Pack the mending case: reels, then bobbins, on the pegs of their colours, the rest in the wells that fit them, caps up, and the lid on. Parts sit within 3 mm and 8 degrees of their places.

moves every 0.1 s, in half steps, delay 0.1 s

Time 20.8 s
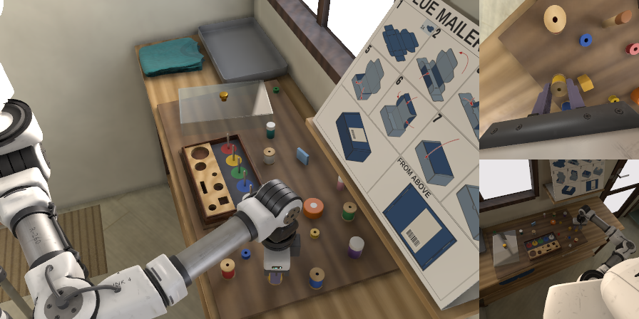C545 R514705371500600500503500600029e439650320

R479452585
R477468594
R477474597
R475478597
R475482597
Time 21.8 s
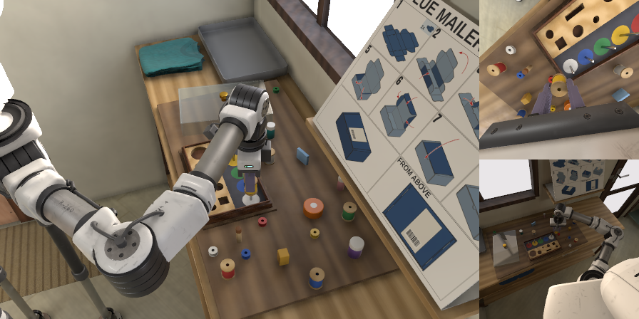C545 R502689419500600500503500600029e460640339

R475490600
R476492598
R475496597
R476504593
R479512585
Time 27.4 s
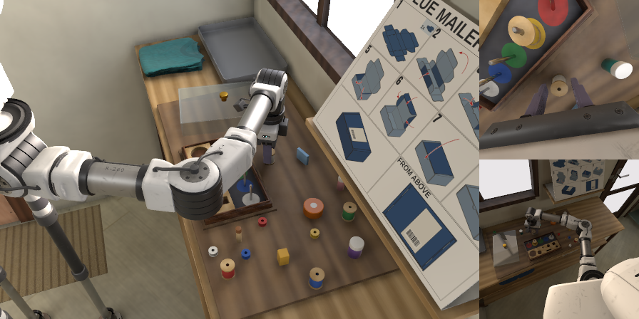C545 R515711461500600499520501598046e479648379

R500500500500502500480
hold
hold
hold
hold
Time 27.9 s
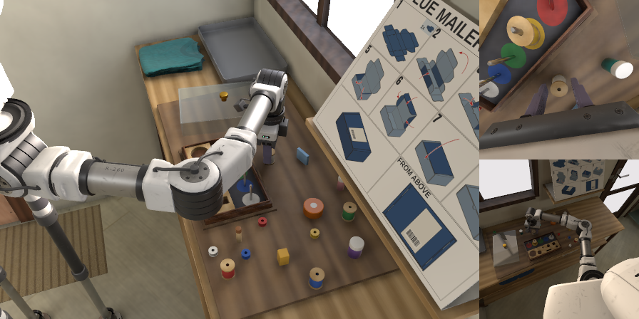C545 R515711461500600500521500598040e478648379

hold
R500496500500500500493
R500480497
R497462490500504500500
R489446469500516500500
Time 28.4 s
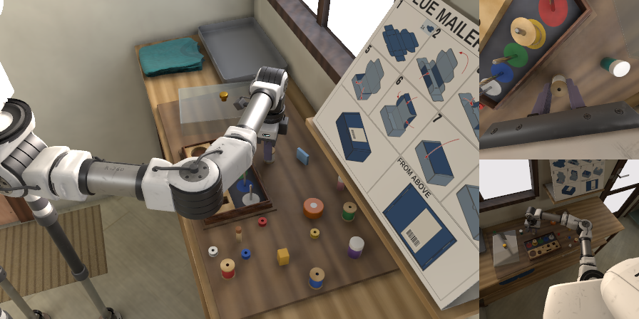C545 R515708461500600499521501598030e478647378

R479440446500526500500
R474446429502532501500
R472458425500534500500
R472470422499536502500e470488428
R472474422499536502500e466492427
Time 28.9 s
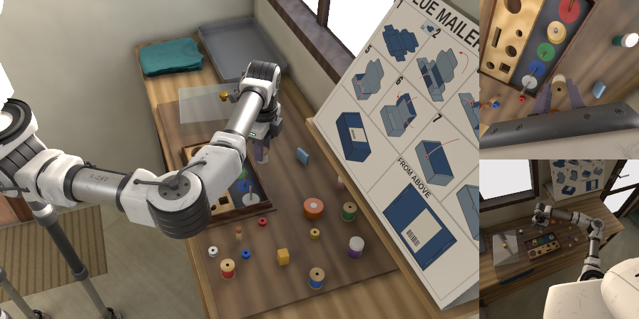C545 R509695445501600500546500589030e474640363

R472480422500532500500
R472486425500526500500
R479498443499518502500
R489506466499510502500
R495508483
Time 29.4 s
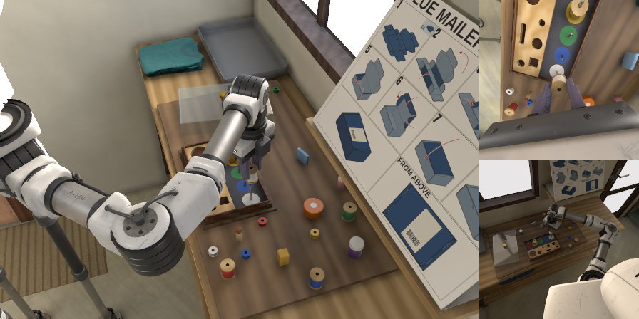C545 R503691427500600500566500575030e464638345

hold
hold
hold
R500504503
R500508503
R499512502
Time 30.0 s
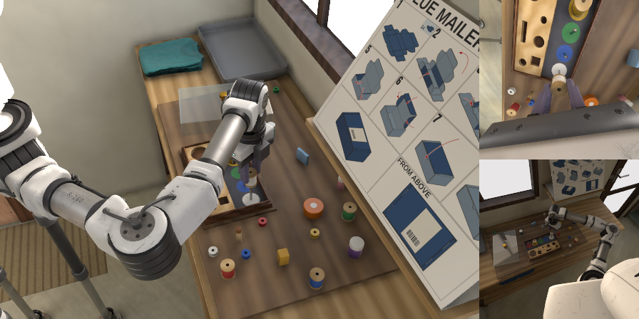C545 R502693426500600500567500575030e463639344

R500516500
R500522500
R502530501
R500538500
R500544500
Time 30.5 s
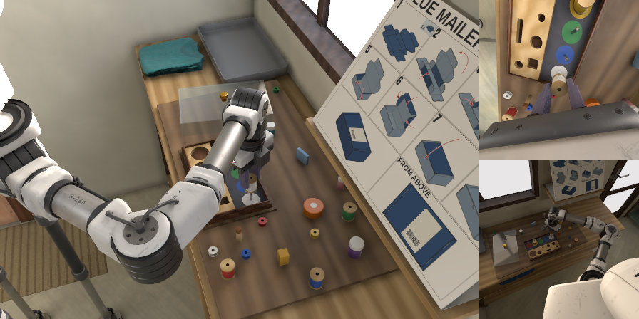C545 R502699426500600500567500575030e463641344

R500542500
R501536498
R501524498
R500516500
hold
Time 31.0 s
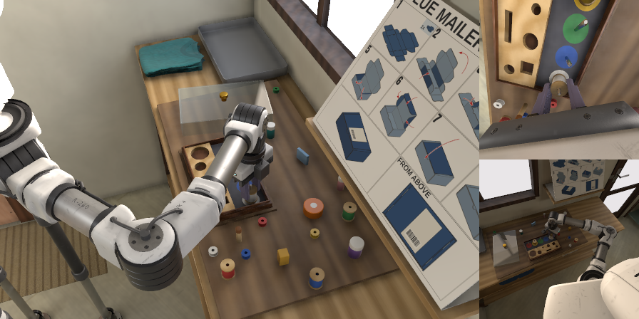C545 R502708426500600500566500575030e463646344

hold
R500502500500500500510
R500502500500500500506
hold
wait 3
R500494500
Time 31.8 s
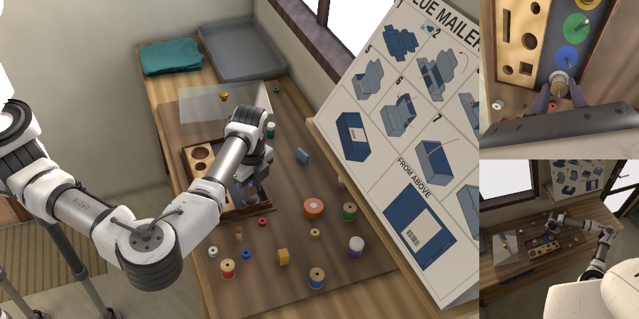C545 R502709426500600500566500575036e463647344

R500476500
R499454494
R494434475
R487424452500500500510
R478440424e449478442
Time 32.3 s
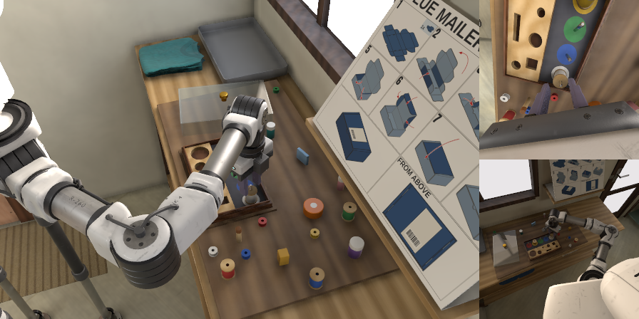C545 R502700423500600500566500575036e462642342

R473468402e433494430
R472492394e421508423
R473508392
R472518394
R472526397
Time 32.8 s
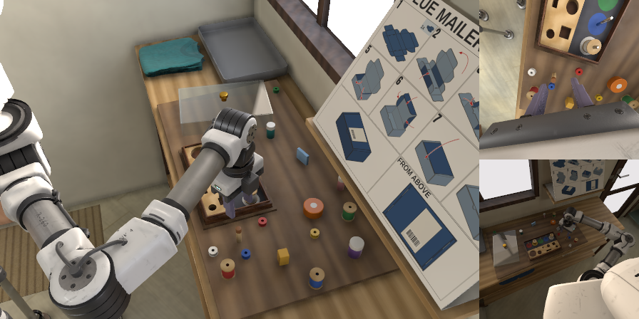C545 R495692398500600500567500575046e444640324

R476534405
R479542417
R486542446
R493538474
R499522492
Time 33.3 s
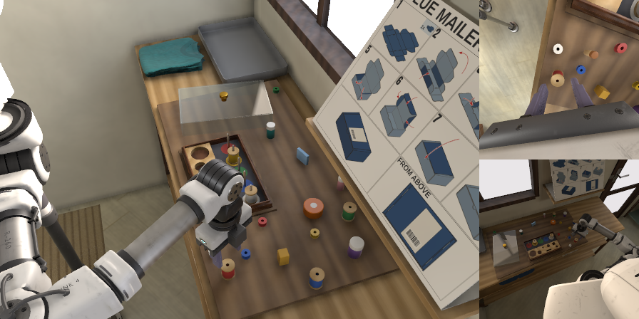C545 R489701376500600500567500575046e424646312

hold
hold
hold
R500516503
R501534506
R502534504
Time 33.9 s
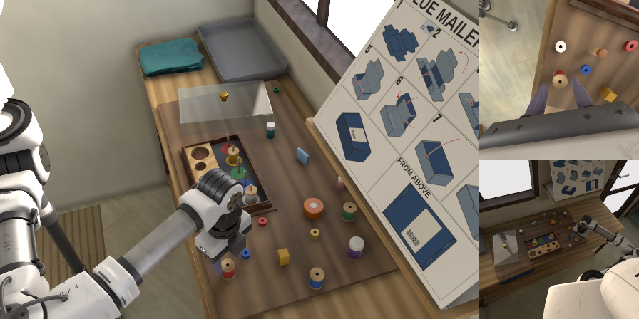C545 R489705375500600500566500575046e423648312

R502524501
R500512500
hold
hold
R500500500500500500480
hold
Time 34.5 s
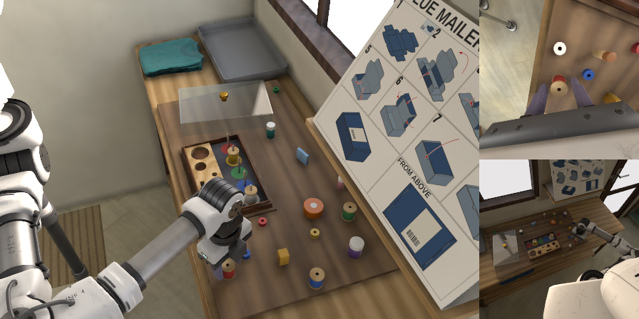C545 R489711375500600500566500575046e424651312

hold
hold
hold
R500500500500500500493
R500488500
R500470503
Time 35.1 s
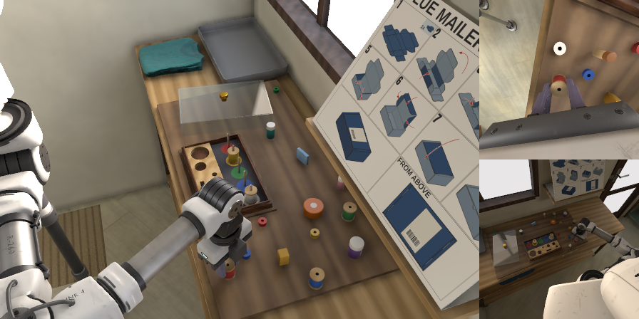C545 R489711375500600500566500575030e424651312

R499450517
R499432537
R497430562
R499444583e561472533
R499464596e570482540
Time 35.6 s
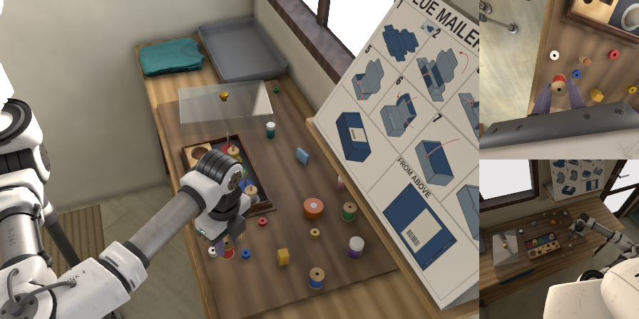C545 R489697383500600500567500575030e429643315

R499476601e572486544
R498484603
R498492606
R498496606
R498498606
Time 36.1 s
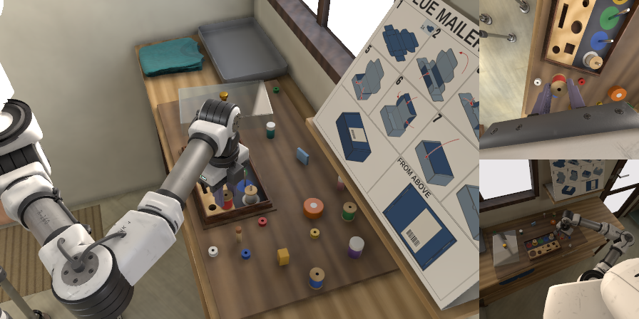C545 R488690410500600499567501575030e449638329

R497498604
R497496604
R497496604
R498498606
R498500606
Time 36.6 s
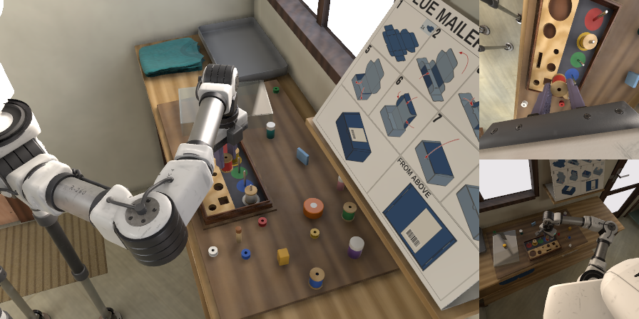C545 R488690438500600499567501575030e467635350

R498500606
R498502600e534506590
R497506592
R499512573502500501500
R500514548
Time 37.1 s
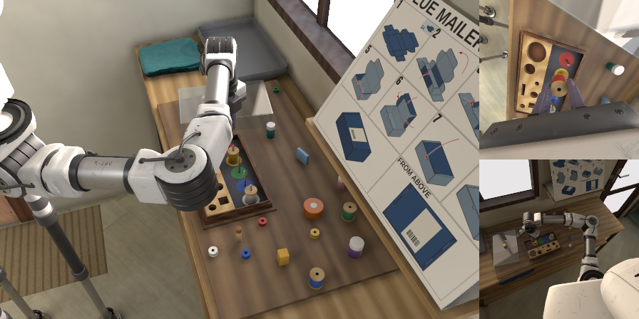C545 R487690465500600499567500575030e477635375

R500512526
R500506510
hold
hold
R501502498
R502506497500500497500
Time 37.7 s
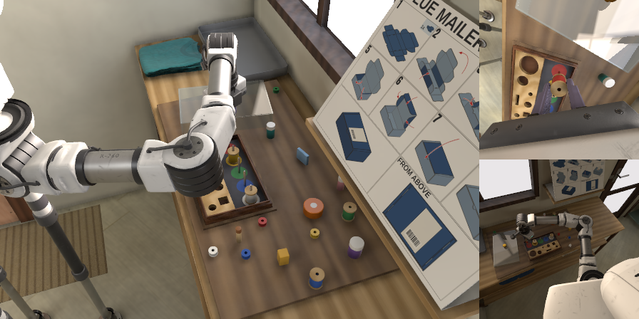C545 R487693472500600500567500575030e478636382

R502510497
R500514500
R500522500
R500530500
R500540500
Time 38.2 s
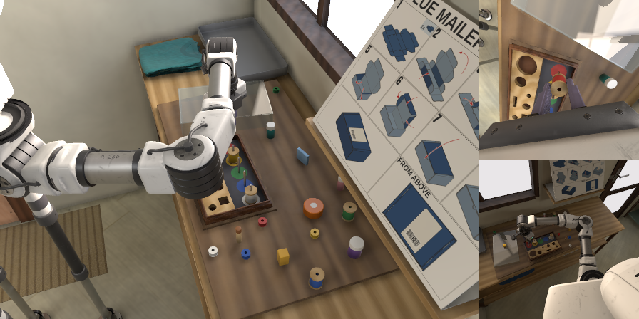C545 R487696472501600500567500575030e478638382

R500544500
R500540500
R500534500
R500524500
R500514500
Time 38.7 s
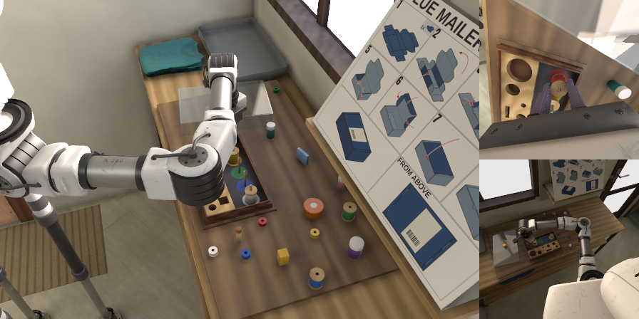C545 R487706472501600500567500575030e479643382

R501506498
hold
hold
R500500500499500502510
R500500500500500500506
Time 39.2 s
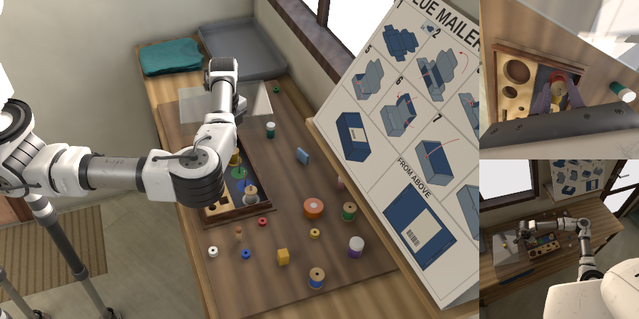C545 R487708472501600500567500575030e479644382

R500500500500500500500
hold
R500490500
R501470498
R508452483
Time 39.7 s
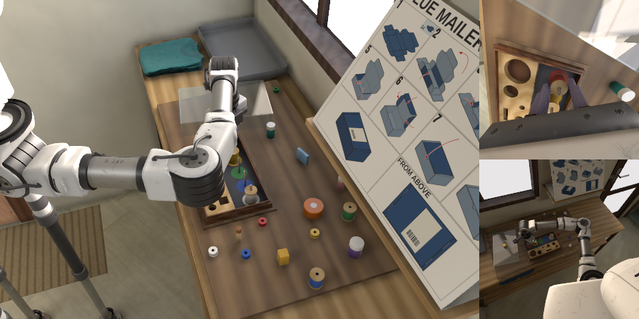C545 R487707472500600500567500575036e479643382

R519444456498498499500
R532450431497496498500
R541468412498496496500
R544484405497496495500
R547494402495496496500
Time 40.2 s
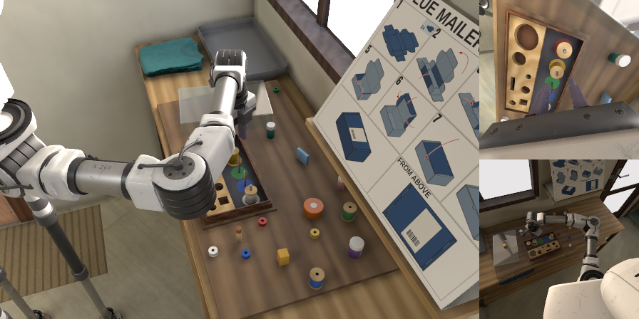C545 R495695456503600498565499576036e476636370

R547500402495496496510
R547504402497494495500
R547506402497494495500
R547506402494494495500
R547506402494494495500e465506444
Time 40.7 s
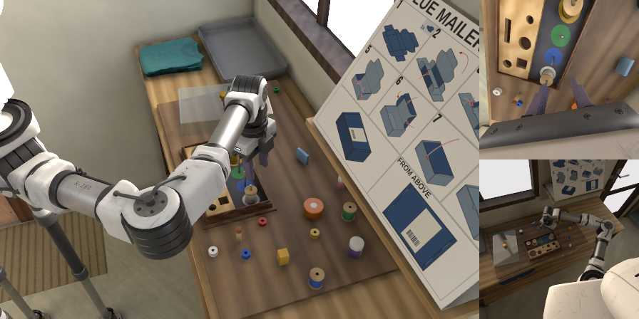C545 R508696429507600495561499579046e467636351

R547506402495496493500
R545506401497496495500
R545506401497494495500
R547506402497494495500
R548506403495496493500
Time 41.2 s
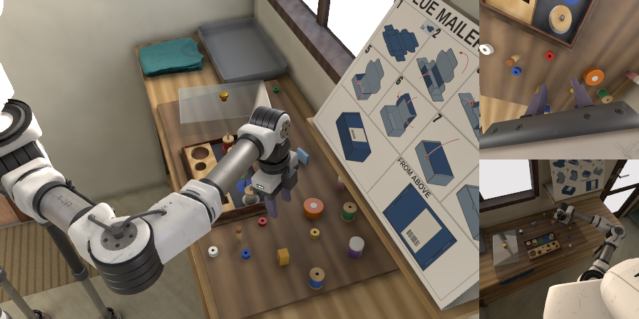C545 R520697403512599492556500583046e457637337

R547508402497496495500
R547510402497496495500
R544512405497496495500
R540514414
R532516431497498498500
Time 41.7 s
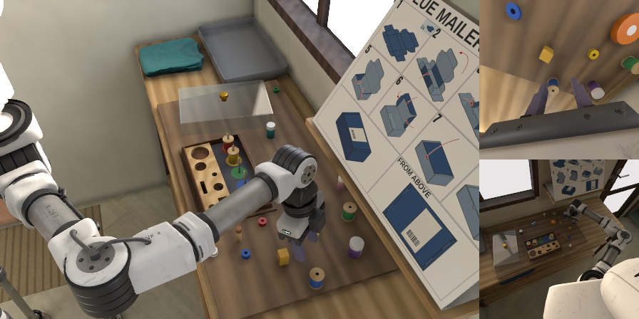C545 R532700377517598490553500585046e450638329

R521518453
R511514476
hold
hold
R500500500
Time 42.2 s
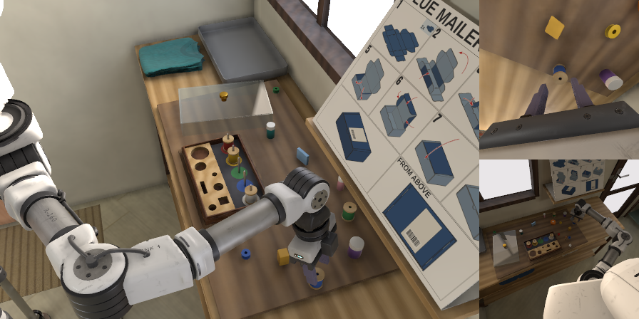C545 R536703368518598489553500585046e448640328

hold
R500510503
R502528507
R502536507
R500530503
R500518500
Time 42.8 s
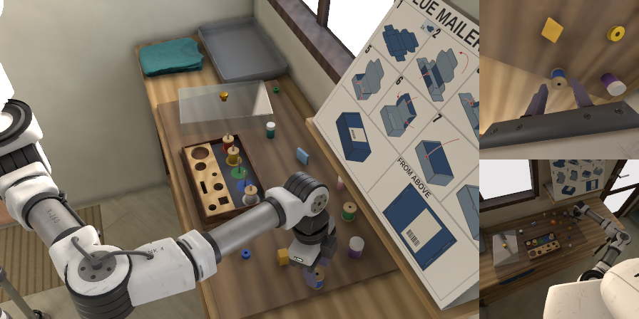C545 R537708369518598489553500585046e449643328

hold
hold
R500500500501500498480
hold
hold
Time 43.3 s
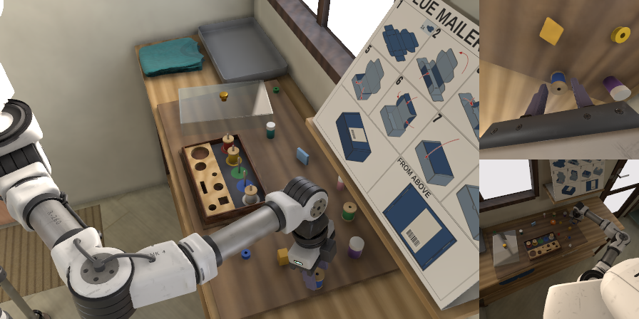C545 R537710369518598489553500585046e449644328

hold
hold
hold
R500496500
R499480502500500500494
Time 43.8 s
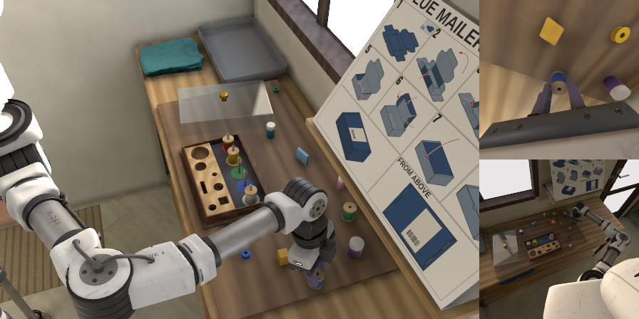C545 R537710369518598489553500585030e449644328

R495462509e502490501
R482446532e499476502
R470442555e502466507
R458448573e509468512
R453460585500500503500e513474515
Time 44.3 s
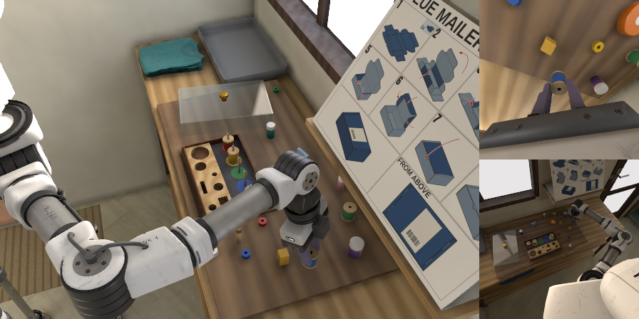C545 R532698377519598489553500585030e449639328

R451474589e518482519
R451482591
R451484591
R448486592
R448490592
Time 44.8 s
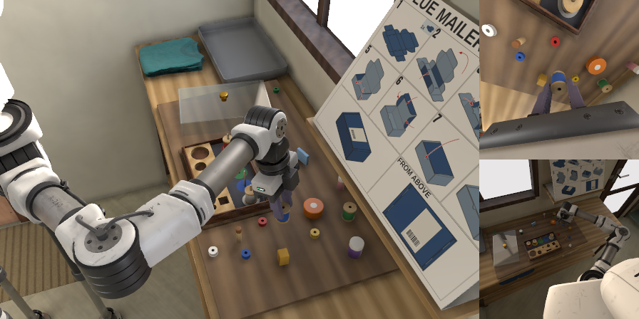C545 R519692401518598489553500585030e454633334

R450490593
R450492593
R450494590
R453498585e534498550
R458500576e533504552
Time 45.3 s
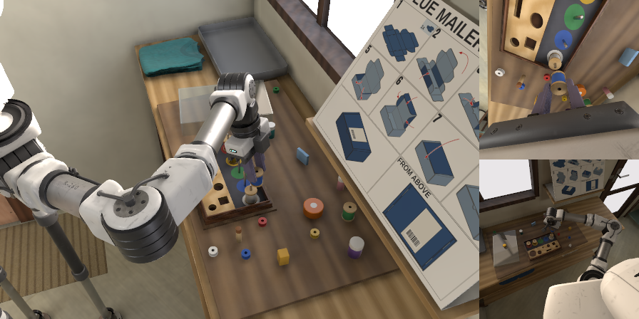C545 R505690426518598489553500585030e462630346

R470506555e525504540
R481512534
R492510517
hold
hold
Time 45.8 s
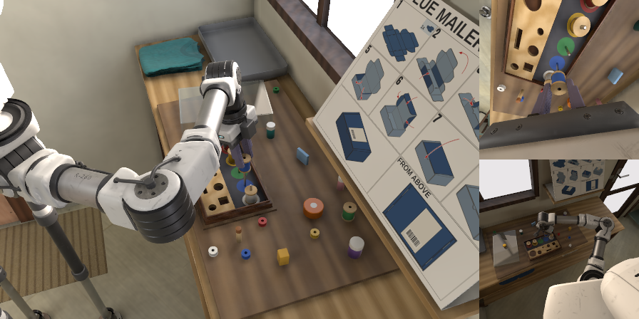C545 R499691437518598489553500585030e468630355

hold
R500502500
R497508500498500499500
R497512500
R500516500
R503522500
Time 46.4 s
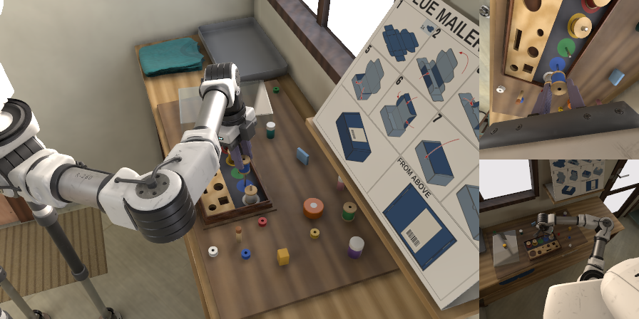C545 R499693437518598489553500585030e468631355

R501530498
R500538500
R500544500
R500542500
R500536500
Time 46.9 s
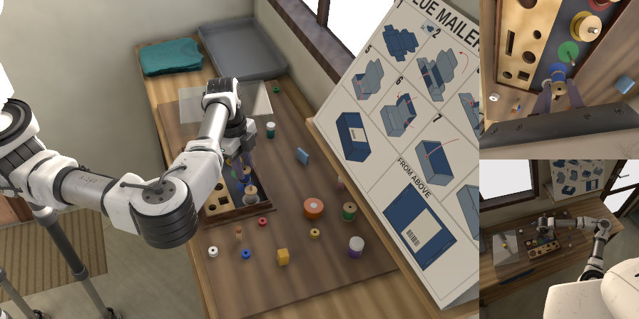C545 R499703437518598489553500585030e469635355

R500524500
R501516498
hold
R500502500
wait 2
R500500500500500500510
R500500500500500500507
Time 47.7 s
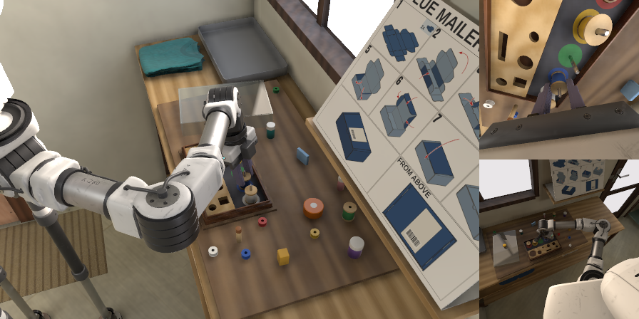C545 R499708437518598489553500585030e470638355

hold
hold
R500490500
R500470500
R500454500502502501500
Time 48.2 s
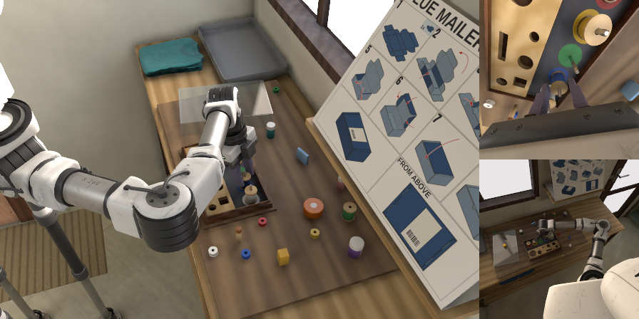C545 R499707437518598489553500585037e470637355

R501448498502504504500
R502448497507510508500
R502452494510518513500
R506460489512524517500
R511468486515526520500
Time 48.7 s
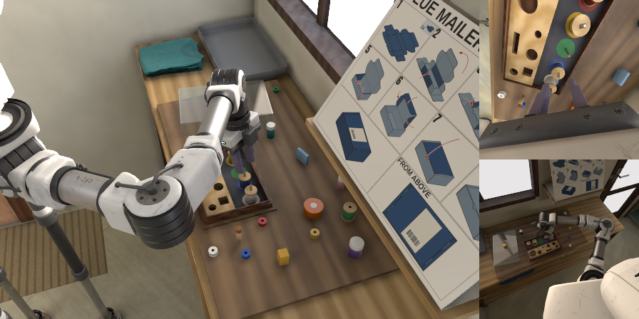C545 R499694436512599492559499581037e468633353

R515480484516526518500
R519494482518528516500
R520506480518528516500
R519510482519526515500
R519512482520526513510
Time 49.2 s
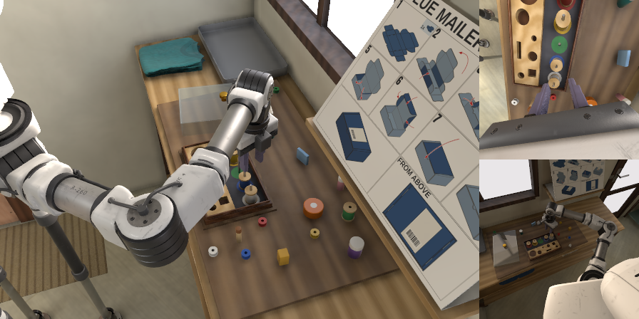C545 R503690432495600506578500563037e465637347

R518512484522528514500
R521510483521528512500
R520510485523526510500
R520510485523526510500
R522510484523528510500
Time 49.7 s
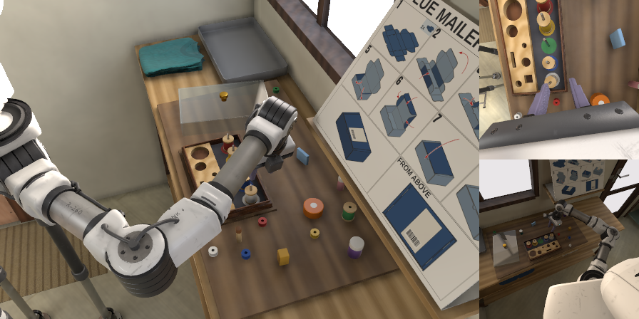C545 R509693427488595528591500541046e460647340

R522510484522528507500
R522510484523528506500
R524508483525526504500
R525508481525526504500
R528510481524528501500
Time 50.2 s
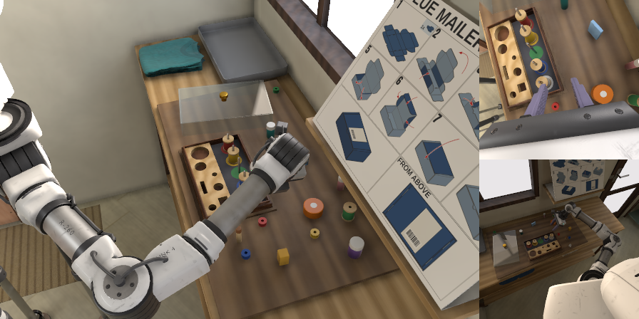C545 R515695423491586551599500517047e453658333

R529510479524528501500
R530510478524526499500
R531512476524528499500
R533512475522526497500
R533512475520522498500
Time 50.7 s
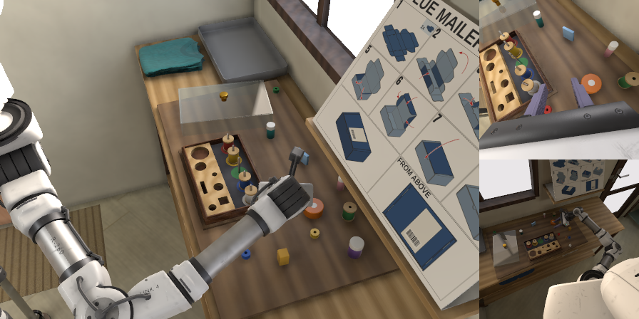C545 R522698418506572569600500491047e444670327

R541512477512514497500
R561514477506506499500
R582512483
R595508496
R599502507
